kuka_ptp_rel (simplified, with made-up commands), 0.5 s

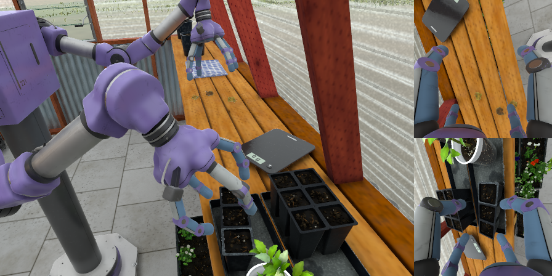R joints 39 43 85 77 -113 -97, 717 -570 1110, 54 -4 -84, -53 75 -39, 110, tips 0 -65 179, 64 0 179, 0 64 179, -64 0 179. L joints 68 -13 59 78 -158 117, 758 54 1176, 14 -26 -95, -86 -52 1, 195, tips 0 110 179, 110 0 179, 0 -110 179, -110 0 179. Camera 669 -940 1484, 4 85 -53, 100 -8 -4

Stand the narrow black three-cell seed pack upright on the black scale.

R: PTP_REL {A1 2.59, A2 -5.11, A3 -7.56, A4 -5.30, A5 -1.06, A6 -3.30}
R: GRIP(97.9)
R: SET_thumb({thumb_x 0.0, thumb_y 8.2, thumb_z -1.4})
R: SET_index({index_x -10.2, index_y 0.0, index_z -1.2})
R: SET_middle({middle_x 0.0, middle_y -9.8, middle_z -1.4})
R: SET_ring({ring_x 9.8, ring_y 0.0, ring_z -1.4})
L: PTP_REL {A1 -0.02, A2 -0.01, A3 0.07, A4 0.08, A5 -0.11, A6 0.10}
